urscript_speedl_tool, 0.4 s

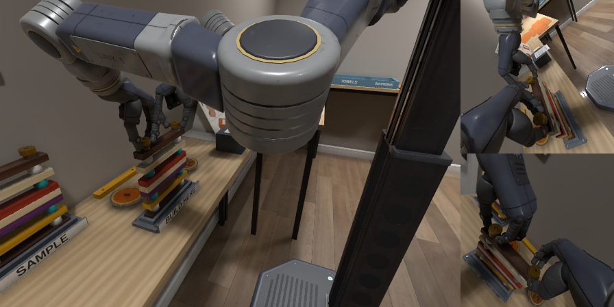R -137 200 574, 1 100 0, -99 1 12, 25, tips 16 27 124, 24 67 125, 6 67 126, -10 43 56, -22 41 51. L -178 201 461, 0 100 0, -26 1 -97, 25, tips 16 -25 124, 24 -64 125, 7 -66 125, -10 -43 56, -22 -42 51. Base. Camera 412, 1 44 90, 100 -2 0

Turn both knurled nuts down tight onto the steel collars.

speedl(in_tool([0.000, -0.003, 0.001, 0.01, 0.01, -1.88]), a=5) # right
rq_move(170) # right
set_thumb([-0.001, -0.004, 0.000]) # right
set_index([0.000, 0.003, 0.000]) # right
set_middle([0.000, 0.004, 0.000]) # right
set_ring([0.001, -0.004, 0.015]) # right
set_little([0.000, -0.004, 0.012]) # right
speedl(in_tool([0.000, 0.001, -0.001, -0.01, -0.01, -1.92]), a=5) # left
rq_move(168) # left
set_thumb([-0.003, 0.004, 0.000]) # left
set_index([0.000, -0.011, 0.000]) # left
set_middle([0.000, -0.007, -0.001]) # left
set_ring([0.001, 0.006, 0.013]) # left
set_little([-0.001, 0.004, 0.010]) # left
set_base([0.000, 0.000, 0.000])
